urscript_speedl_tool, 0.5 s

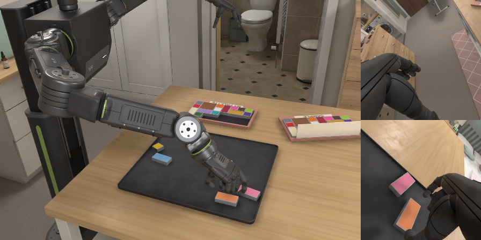R 87 606 678, 0 100 0, 93 0 -38, 40, tips 12 3 97, 12 76 98, 5 37 62, -8 34 55, -18 32 50. L 170 405 1447, 0 100 0, -100 0 3, 81, tips 13 10 103, 18 -89 104, 3 -90 105, -11 -90 102, -24 -88 86. Base. Camera 1496, -2 50 86, 100 5 0

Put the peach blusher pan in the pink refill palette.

speedl(in_tool([-0.001, 0.002, 0.050, 0.00, 0.00, 0.00]), a=5) # right
rq_move(128) # right
set_thumb([0.000, 0.000, 0.000]) # right
set_index([0.000, 0.000, 0.000]) # right
set_middle([0.000, 0.000, 0.000]) # right
set_ring([0.000, 0.000, 0.000]) # right
set_little([0.000, 0.000, 0.000]) # right
speedl(in_tool([0.000, 0.000, 0.000, 0.00, 0.00, 0.00]), a=5) # left
rq_move(0) # left
set_thumb([0.000, 0.000, 0.000]) # left
set_index([0.000, 0.000, 0.000]) # left
set_middle([0.000, 0.000, 0.000]) # left
set_ring([0.000, 0.000, 0.000]) # left
set_little([0.000, 0.000, 0.000]) # left
set_base([0.000, 0.000, 0.000])
